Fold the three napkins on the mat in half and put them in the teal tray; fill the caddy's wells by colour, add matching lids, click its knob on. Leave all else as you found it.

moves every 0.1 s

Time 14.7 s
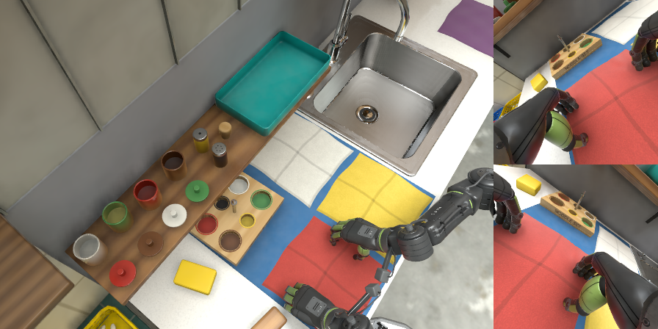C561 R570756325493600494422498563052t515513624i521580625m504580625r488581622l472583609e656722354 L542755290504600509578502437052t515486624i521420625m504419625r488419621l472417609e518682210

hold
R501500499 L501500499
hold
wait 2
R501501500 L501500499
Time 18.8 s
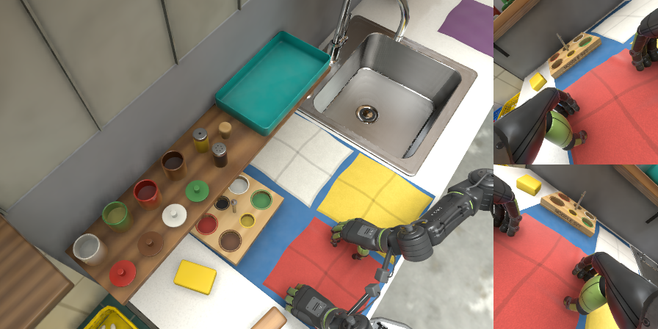C561 R570756325492600495422497563045t514516625i521576625m504576625r488576622l472578609e656722354 L542756290504600508578502437041t515482624i521426625m504426625r487426622l472424609e519683210

Rt500503500
Lt501497500
hold
hold
Rt501504499
Lt501496500
hold
hold
Rt501505500
R500502500500500500500
Lt501496500
hold
hold
Rt502506500
hold
Lt501495500
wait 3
Rt502506500
hold
hold
Rt502506499m500500499
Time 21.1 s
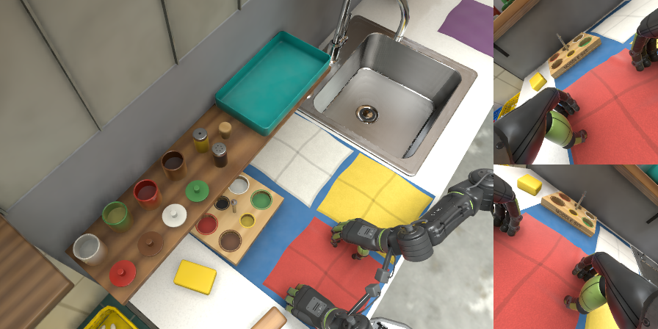C561 R570756325493600494422498562043t515517625i521576625m504576625r488576622l472578609e656722354 L542756290504600508578502437040t515480625i521426625m504426625r487426622l472424609e519682210

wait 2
Rt501504500i500496500m500496501r500496500l500496500 Li500502500m500502500r500502500l500502500
Rt501502500 Lt501492499m500501500r500505500l500505500
Rt500502500i500499500m500501500r500495500l500495500 Lt500498499m500502500r500502500l500501500
R500502500t501517497i500493499m500497499r500496500l500496500
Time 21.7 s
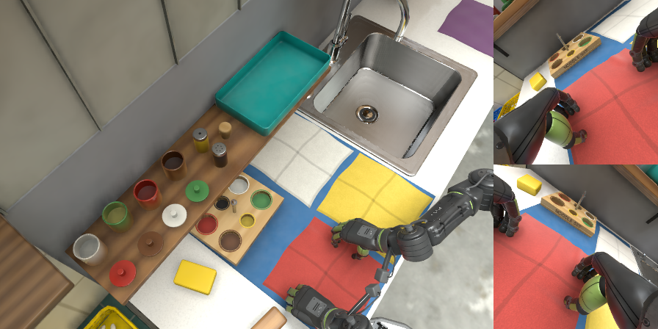C561 R570756325492600495422497563042t515517624i521572625m504574625r488572622l472574609e656722354 L542756290504600508578502437038t515480625i521428625m504427625r487429622l472427609e518682210

Rt503532492i500486497m500493498 Lt500497499
Rt504541486i499481495m500490498 Lt500496500r500499500
Rt499490502i500506501m500499501r500503500l500503500
Rm500502502 Lt501494500
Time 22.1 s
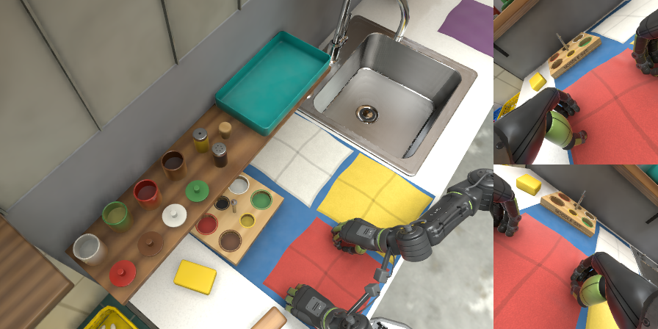C561 R569756326492600495422497563014t516538621i521564624m504569624r488571622l472573610e656722354 L542756291504600508578502437038t515482625i521428625m504428625r487428622l472425609e518682210

Rm500504502 Lt501493500
hold
Rt500494501m500504501 Lt501493499
R500499500500500500500t500494501 L500499500500500500500t501493499
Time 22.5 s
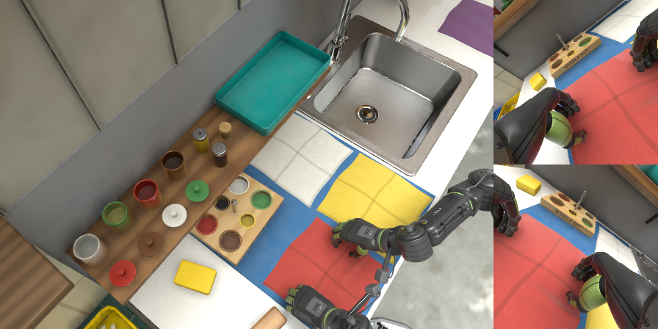C561 R569756326492600495422497563031t515525624i521571625m504571625r488572622l472574609e656722354 L542756290505600508578502437036t515479625i521428625m504428625r487428622l472425609e518682210

Rt500494501 Lt501493499
Rt500494501m500503501 Lt500498500
Lt499503500
hold
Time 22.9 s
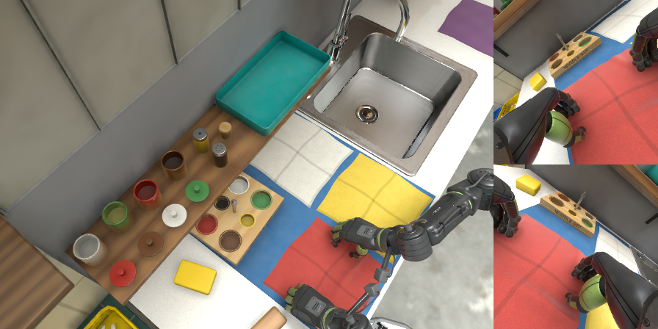C561 R569756326492600495422497563035t515522624i521571625m504573626r488572622l472574609e656722354 L542756291504600508578502437033t515476624i521428625m504428625r487428622l472425609e518682210

L501499499t500503500
Rt499496501
R502498498 L500497499
R503495498500500501500m500501500 L500495499
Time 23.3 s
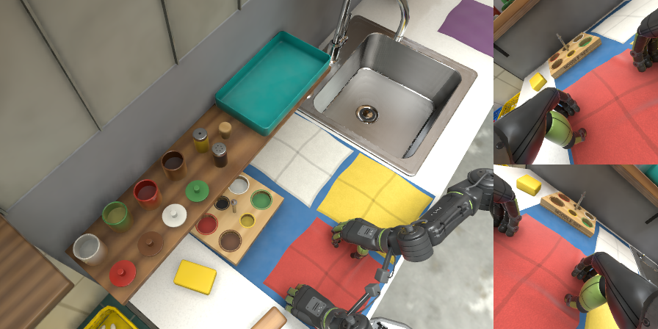C561 R570756325492600495422497563038t515519625i521571625m504574626r488572622l472574609e656722354 L542756290504600508578502437035t515478624i521428625m504428625r487428622l472425609e518682210

R503493497m500499500 L501493499501500501500
R503493497501500501500t500499499i500503500m500501499r500503500l500503500 L501493499t500503500i500497500m500497500r500497500l500497500
R502495498t500500499
R501497499t500501499 Ll500498500
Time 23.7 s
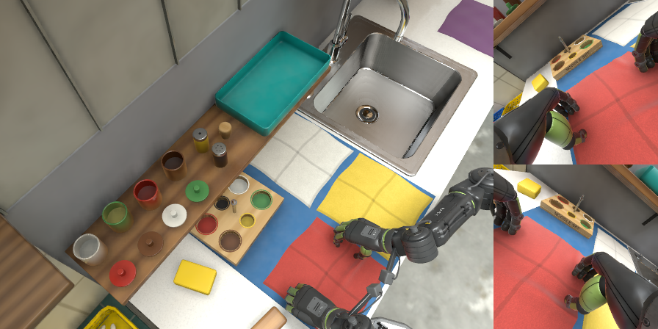C561 R571754325491600496422495563041t515518624i521574625m504575625r488575622l472577610e656722354 L542754290504600509578503437040t515480624i521426625m504426625r487425622l472423609e518681210

hold
Rt500498500i500503500m500503500r500503500l500503500 Lt500504500i500497500m500497500r500497500l500497500
hold
hold
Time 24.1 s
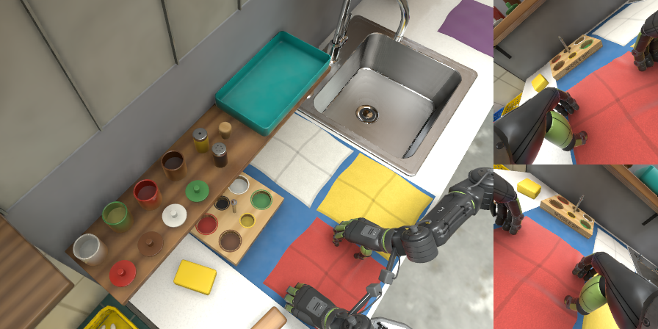C561 R571753325491600496422495563045t514517624i521577625m504578625r488578622l472580610e656722354 L542754290504600509578503437046t515484624i521423625m504423625r487422622l472420609e518681210

hold
Rt501497500i500503500m500503500r500503500l500503500 Lt500503500i500497500m500497500r500497500l500497500
hold
R501499499t500497500m500502500
hold
Rt500496500i500503500m500503500r500503500l501503500 Lt500503500i500497500m500497500r500497500l500497500
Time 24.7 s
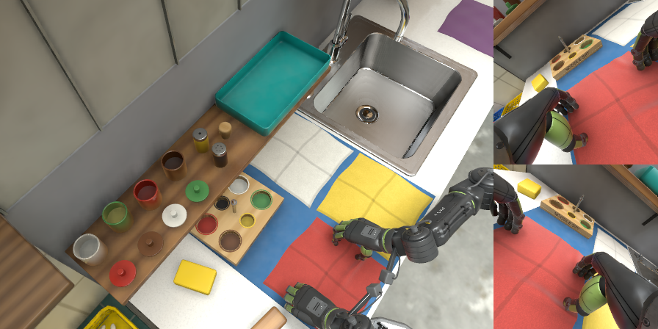C561 R571753325491599496422495563051t515514624i521580625m504580625r488581622l472583610e656722354 L542754290504600509578503437052t515486624i521420625m504420625r487419622l472417609e518681210

Rt500497500
hold
Ri500501500
Rt500497500i500504500m500503500r500503500l500503500 Lt500503500i500497500m500497500r500497500l501497500
hold
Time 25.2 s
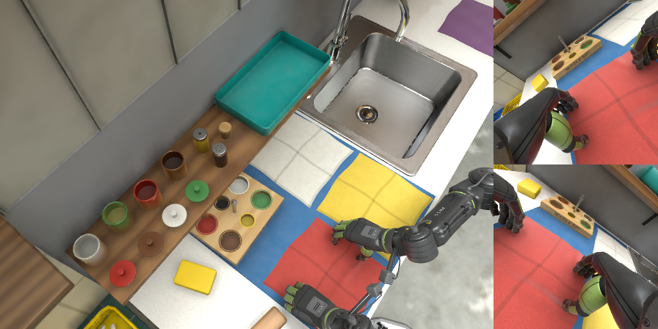C561 R571753325491599496422495563057t515511624i521583625m504583625r488583622l473586610e656722354 L542754290504600509578503437057t515489624i521417625m504417625r487417622l472414610e518681210

hold
hold
Rt500497500i500503500m500503500r500503500l500502499 Lt500504500i500497500m500497500r500497500l500498499
hold
Rt500497500
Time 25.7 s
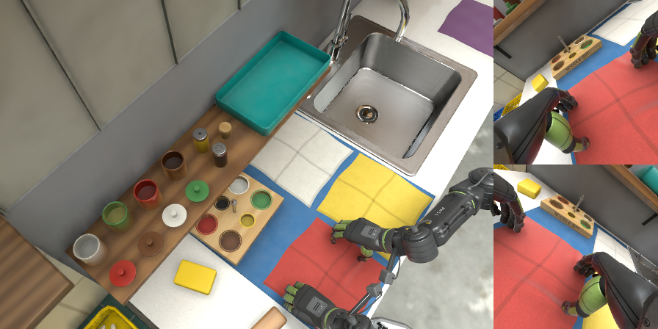C561 R571753325491600496422495563067t515506624i521588625m504588625r488588622l473588610e656722354 L542754290504600509578503437067t515494624i521413625m504413625r487412622l473412610e518681210

Rr500501500 Li500499500
Rt500496500i500503500m500503500r500503500l499506498 Lt500503500i500497500m500496500r500497500l499494498
Rt500497500r500503500 Li500497500
hold
hold
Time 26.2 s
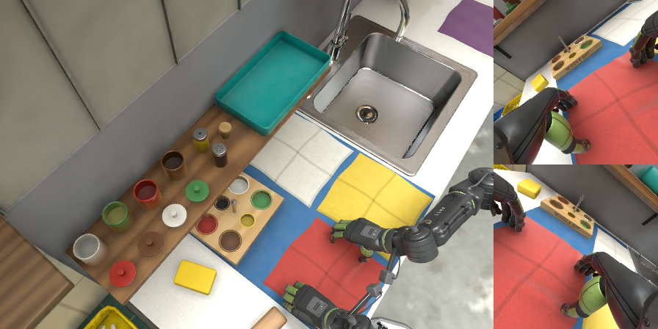C561 R571753325491600496422495563073t515503624i521591625m504591625r488591622l473591608e656722354 L542754290504600509578503437074t515497624i521409625m504408625r487409622l473408608e518681210

Rt500497500i500503500m500503500r500503500l500504498 Lt500503500i500497500m500497500r500496500l500496498
hold
Rt500497500
Rt500497500r500501500 Li500499500
Rt500494500i500503500m500503500r500504500l499506498 Lt500503500i500497500m500497500r500497500l499494498
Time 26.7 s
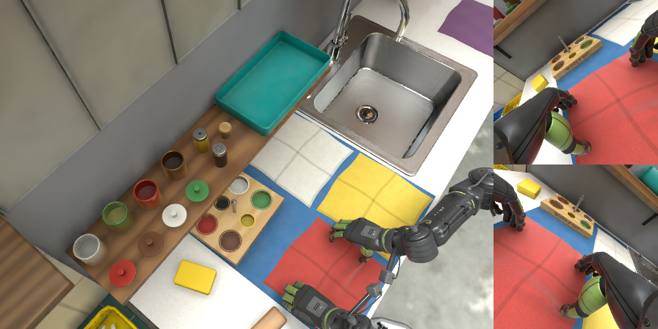C561 R571753325491599496422496563078t515500625i521594625m504594625r488594622l473592608e656721354 L542754290504600509578503437079t515500624i521406625m504406625r487405622l474408608e518681210

Li500497500
R501500499t499495499r500502500
hold
hold
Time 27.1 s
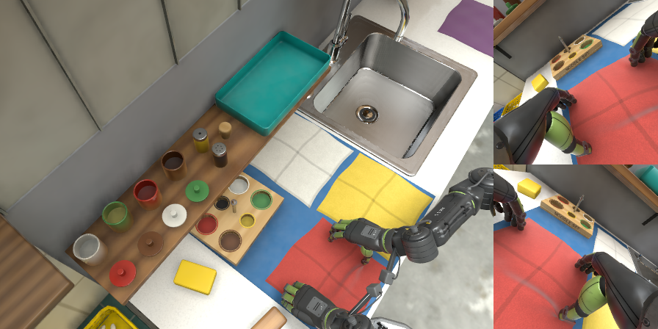C561 R571753325491600496422496563087t515494624i521597625m504596625r487597622l473596606e656722354 L542754290504600509578503437085t514503624i521404625m504403625r487402622l473404606e518681210

R501500499t500501500 L501500499
R501501499t500502500 L501501499
R501503499t500502501 L501502499
R500505499 L500503499
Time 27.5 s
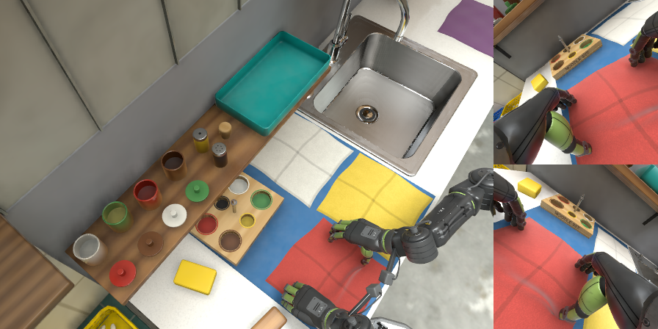C561 R571755325491600496422496563086t515496624i521597625m504596625r487597622l473596606e657722354 L542755290504600509578503437085t514503624i521403625m504403625r487402622l473404606e518682210

R500505500 L500504499
R500505500t500501500 L500505499
R501505500 L501504500
Rt500503500 L501502500
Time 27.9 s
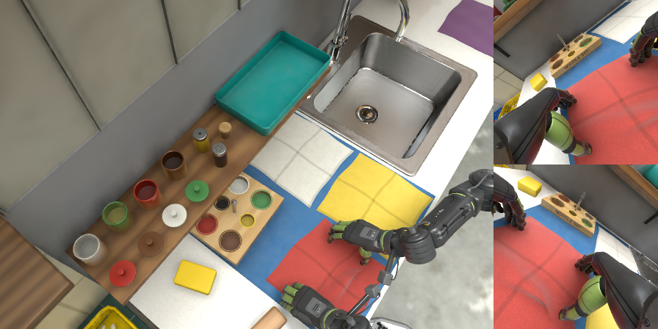C561 R570756325491599495422496563087t515495624i521597625m504596625r487597622l473596606e657723354 L542756290504600509578503437085t514503624i521403625m504403625r487402622l473404606e518683210

R501505500
Lt502500500
Rt500504501 Lt502500501
hold
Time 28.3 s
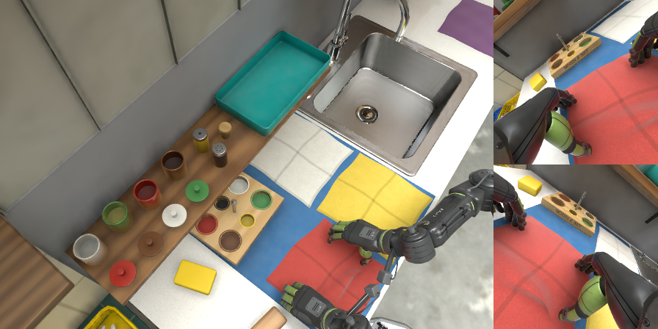C561 R570756325492600495422497563087t515494624i521597625m504596625r487597622l473596606e657723354 L542756291504600509577502437086t514504624i521403625m504403625r487402622l473404606e518683210

Rt500505501
R501504499500500500500 L501501498t502500500
R501502500499500498500t500506501 L501498498
R500501500497500496500 L501495499t502500500
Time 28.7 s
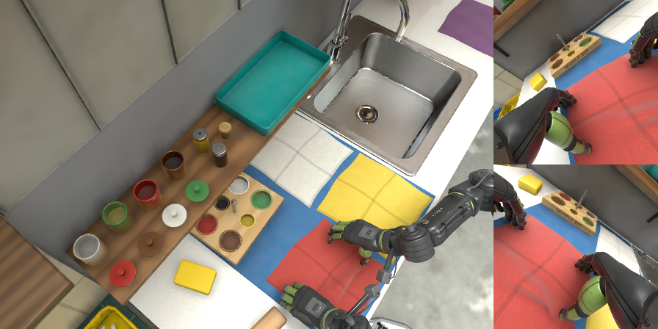C561 R571756325493600494422498563087t515495624i521597625m504597625r487597622l473596606e656722354 L542756290504600509578502437085t515503625i521403625m504403625r487402622l473404606e518683210

R500499500496500494500t500504501m500500501 L501492500
R501498500495500494500t500499500 L501491499t499500500
R501499500496500495500t500497500m500501501 L501493499
R500500500
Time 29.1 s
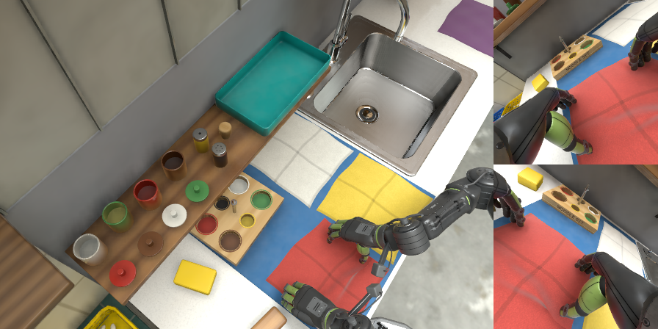C561 R570755325500599488422507563083t515499625i521597625m504597625r487597622l473596606e654721354 L542754290504600509578503437085t516503625i521403625m504403625r487402622l473404606e518682209

R499501500499500498500 L501498500
R498501500m500501501
R497502501m500502501
R495502501
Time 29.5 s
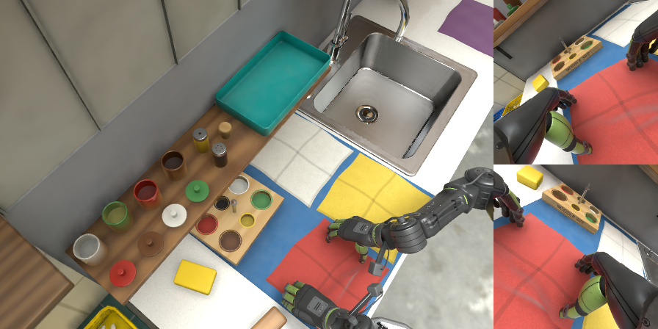C561 R569755325501599488423509563083t515497625i521597625m504593625r487597622l473596606e653721354 L542753290504600509578503437085t515503625i521403625m504403625r487402622l473404606e518681209

R494502502m501505501
R493502502m501508500
R493502502m501510500
R493502502m501512500
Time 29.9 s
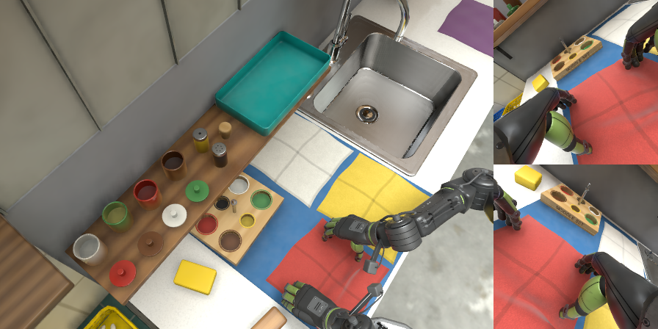C561 R567755326502599488423509563082t515497625i521597625m504590625r487597622l473596606e651721354 L542753290504600509578503437085t515503625i521403625m504403625r487402622l473404606e518681209

R494501502m501513500
R496502501m501514500
R498502501m501512500
R499499500m500512500
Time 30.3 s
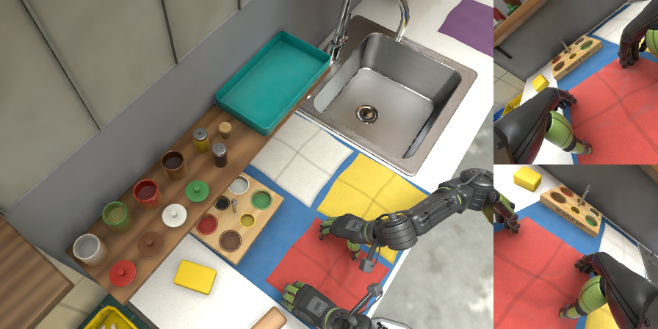C561 R565755327501599488423509563084t515497625i521597625m504595625r487597622l473596606e649721353 L542753290504600509578503437085t515503625i521403625m504403625r487402622l473404606e518681209

R500496499m500512499
R501494499
R502493498m500497500
R505494497501500502500m500492501
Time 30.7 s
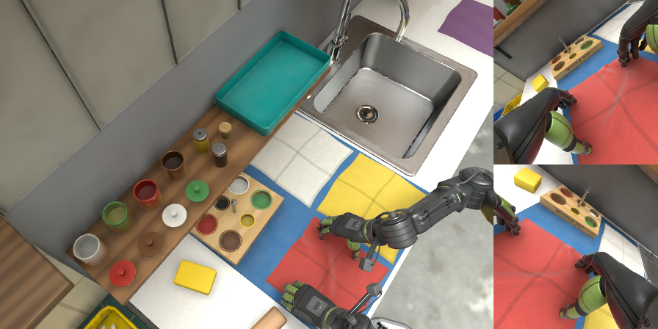C561 R564753327502599487422510562090t515497625i521597625m504606625r487597622l473596606e649720354 L542753291504600509578503437085t515503625i521403625m504403625r487402622l473404606e518681209

R507496497502500504500m500492501
R510499496504500505500e510499502
R511500496505500506500
R510500496505500505500
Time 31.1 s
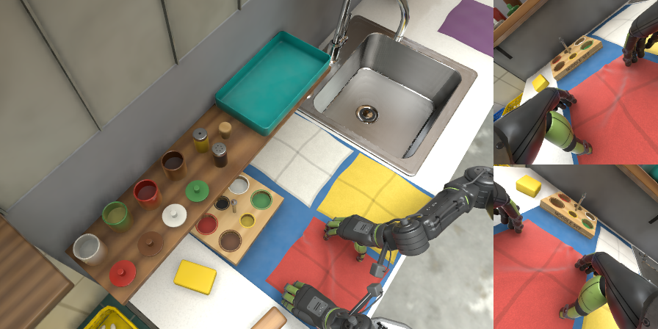C561 R567752326496600492422502563086t515497625i521597625m505598626r487597622l473596606e653720355 L542753290504600509578503437085t515503625i521403625m504403625r487402622l473404606e518681209

R508499497503500504500
R505499498502500502500
R502499499501500501500
hold
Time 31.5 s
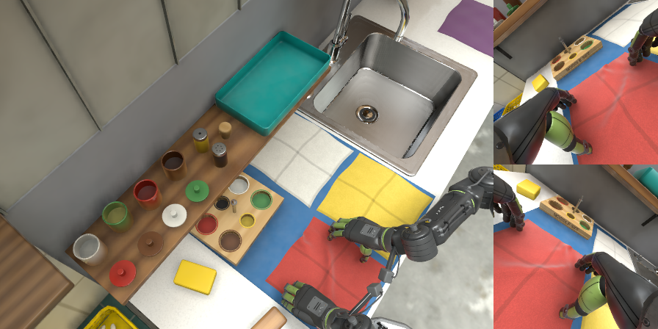C561 R570753325491599496422495563085t515497625i521597625m505598626r487597622l473596606e656721354 L542753290504600509578503437085t515503625i521403625m504403625r487402622l473404606e518681209

hold
R500501499 L501501499
R501503499 L501502499
R501505499 L501503499
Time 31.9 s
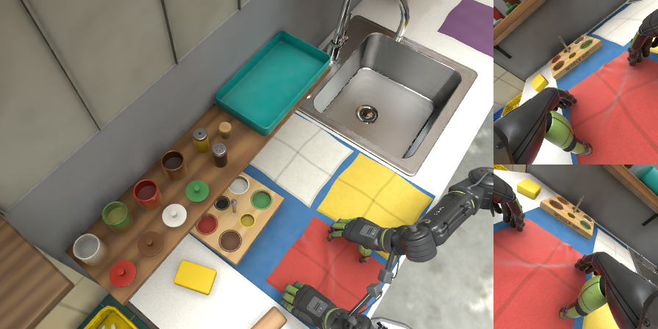C561 R570754325491599496422495563085t515497625i521597625m505598626r487597622l473596606e656721354 L542754290504600509578503437085t515503625i521403625m504403625r487402622l473404606e518682209

R501506500 L501504500e500500503
R501506500 L501505500
R501506500499500500500 L501504500500500499500
R500505499 L501504499
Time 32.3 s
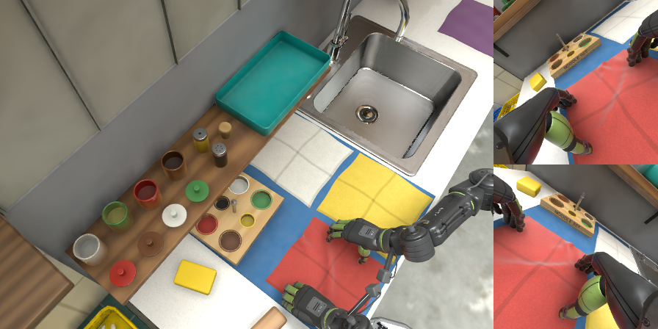C561 R570756326491599495422496563086t515496625i521597625m505598626r487597622l473596606e657722354 L542756291505600509578502437085t515503625i521403625m504403625r487402622l473404606e518683210

R501506499 L501503499
Rt500501500 L501503499
hold
R501505499501500501500i500499500r500497500l500499501
Rt500510502i500494501m499498500r500495500l500497501 Lt500496500i500505500m500506501r500505500l500505502
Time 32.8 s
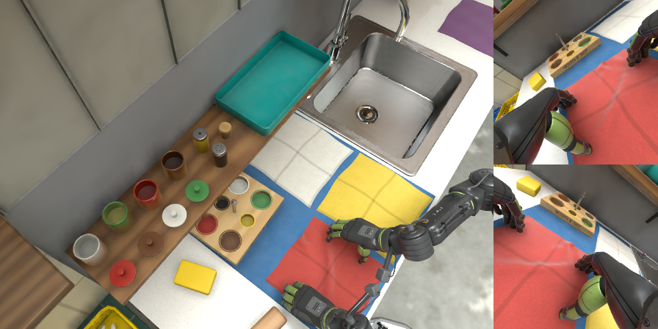C561 R570756326491599494422496563087t515495624i521597625m505598626r488597622l473596607e657722354 L542757291505599509578502437085t515503625i521403625m504403625r487402622l473404606e518683210

Rt501525501i499487501m500494499r500495500
Rt502542498i499479501m500489500 Li500505500r500505500l500505502
Rt503548494i499479499m500488499r500498500l500499501 Lt500495500i500505500m500505500r500505500l500505501
Rt503548491i500484497m500490499r500496500l500497502 Lt500494500i500505500m500505500r500505500
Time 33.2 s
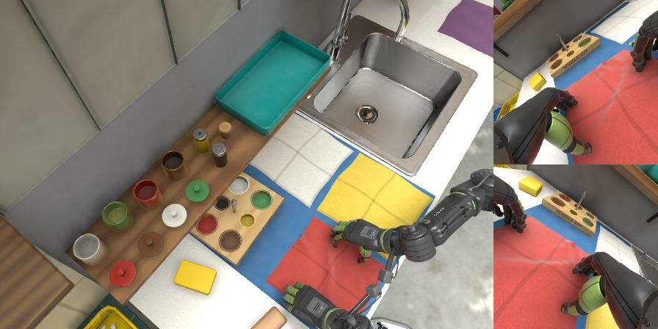C561 R571756324492599493422498562056t515510626i520575626m504587625r488592622l472593608e657722354 L543756290504599509577502437079t514502624i521410625m504406625r487409622l473411609e519683210

Rt504544486i500485495m500487498r500489500l500489502 Li500505500m500505500r500505500l500504500
Rt503529485i500479493m500478497r500478500l500478501 Lt501493500i500505500m500505500r500505500l499504500
Rt501514493m500481498r500480500l500481500 Li500505500m500505500r500505500
R503503497i500485496m500485498r500482498l500488499 Lt500497500i500505500m500505500r500505500l500504500
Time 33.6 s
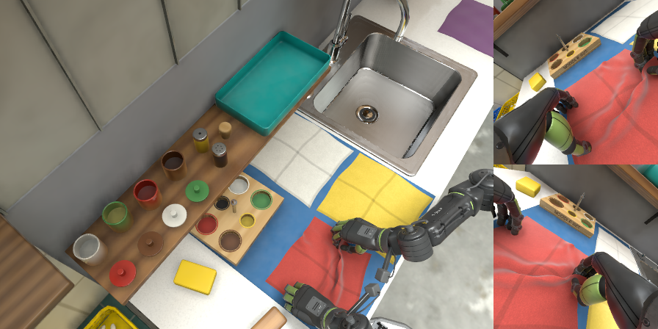C561 R569757326490599495422495563000t518551614i520562623m504569623r487580622l472575610e657723354 L542757291505600509577502437073t515501624i521416625m504410625r487415622l472417610e518683210

Rt501511495i500483495m500492499r500492498l500492500 Li500505500r500505500l500504500
Rt501513494i499481494m500492499r501493498l500493500 Li500505500m500505500r500505500
Rt501514493i499481493r501495499l500495500 Li500505500m500505500r500505500l500503500
Rt501516492i499479492m500491498l500496500 Li500505500r500505500l500504500
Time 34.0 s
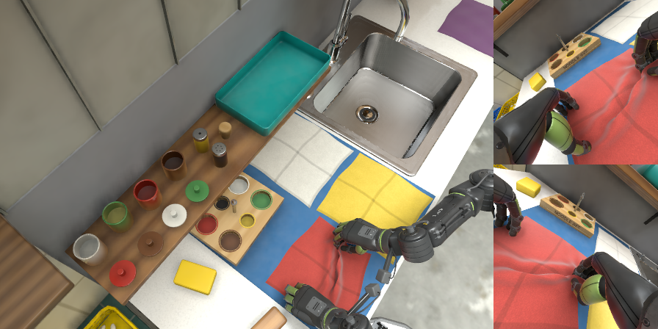C561 R569757326489599496422494563000t518551616i520562624m504562623r488568620l472563609e658723354 L542756291505599509577502437068t515500624i521423625m504412625r487422622l472421610e518683210

Rt502516491i500478492r500497500l500497500 Li500505500r500505500
Rt501517490m501490497r500497500l500497500 Li500505500m500505500r500505500l500504500
Rt501518490i498477491m501489497l500497500 Li500505500r500505500l500504500
Rr500497500 Li500505500m500501500r500505500l500504500
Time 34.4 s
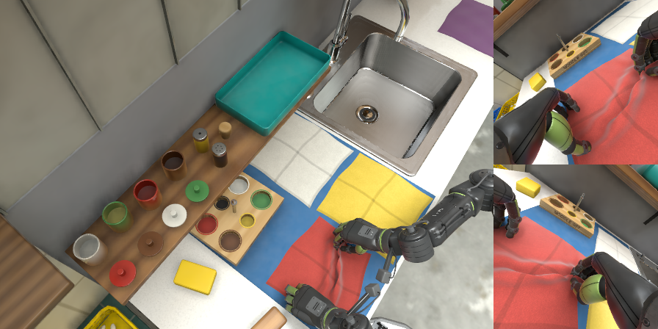C561 R569757326489599496422494563000t520551617i524561625m505561624r488564620l472560609e658723354 L542756291505599509577502437064t515500624i521429625m504413625r487428622l472427610e518683210

Rt500519489i495477490l500498500 Li500505500r500505500l500504500
Ri496476490m500488496r500498500 Li500505500r500505500l500505500
Rt502519489r500497500l500499500 Lt500499501i500505500r500505500l500505500
Rl500499500 Li500505500m500500501r500505500l500506500
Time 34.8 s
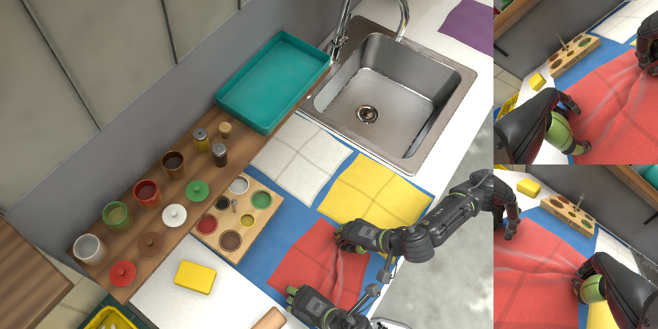C561 R569756326489599496422494563000t517551617i515561625m504560624r488561620l472558609e658723354 L542756291505599509577502437061t515500624i521436625m504413625r487434622l472432610e519683210

Rt503520488i504475490r500498500 Li500505500r500505500l500506500
Rm501489496r500498500l501499500 Li500505500r500506500l500506500
Ri501474489r500498500 Li500505500r500506500l501506500
Rt499521488m500488496r500498499l500499500 Lt500501500i500506500r500506500l501506500
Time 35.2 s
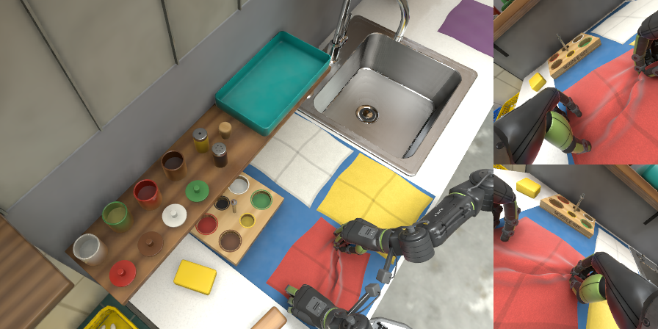C561 R569756326489599496422494563000t522551617i525561626m505560624r488558620l473556609e658723354 L542756291505599509578502437057t515500625i521442626m504413625r487442622l472440610e519683210

Rr500498499 Li500506500r500506500l500506500
Rl500499500 Li500506500r500506500l500506500
Rt500521487i498473488r500499500 Li500506499r500506500l500506499
Rm501488495l500499500 Li500505499l500504500
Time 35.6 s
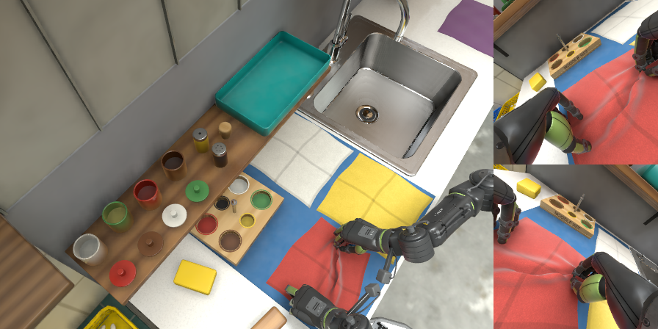C561 R569756326489599496422494562000t520552618i521562626m504560625r488556619l472555609e657723354 L542756291505599509578502437054t515500625i521449626m504413625r487449622l472448609e519683210

Lt501484500i499508496m500505499r500488500l500487500
Rr500499500 Lt502466498i498515493m500510499
Lt503452492i498519489m500514498l501489499
L499503500501499501500t504454490i498516491m500514498r501500500l501500499
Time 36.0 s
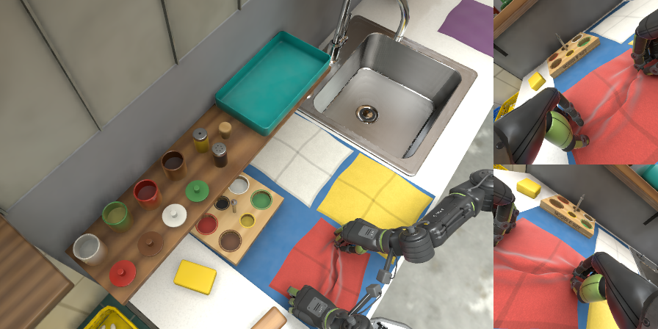C561 R569756326489599496422494562000t520552618i521562626m504560625r488556620l472555609e657723354 L543756290505599508577501437035t515490625i520462620m504419625r487439622l472437610e519683210

Rr500499500 Lt504460485i499508495m500518497r500513500l500513500
Lt503465485m500515498r500514500l500514500
Lt505466485i499508495m500511498r500511499l501511500
Rr500499500 Lm500507499
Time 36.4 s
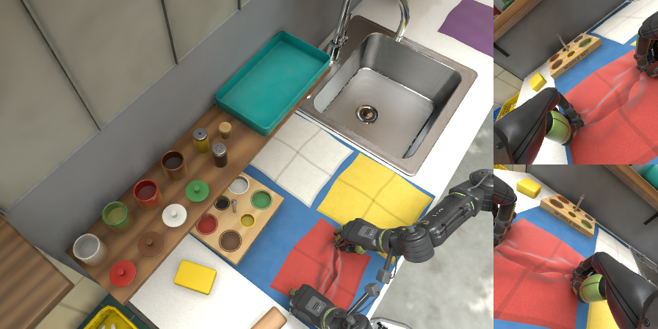C561 R569756326489599496422494562000t520552618i521562626m504559624r488555620l472555609e657723354 L542757291504599509578503437000t510455617i520464620m504441621r487449623l472450609e519683211

Lt508485493
Lt508484492m501506499
Rr500499500 Lt508483492
Lm500506498
Lt508482491m500506498
R503503498r500499500 L502500498
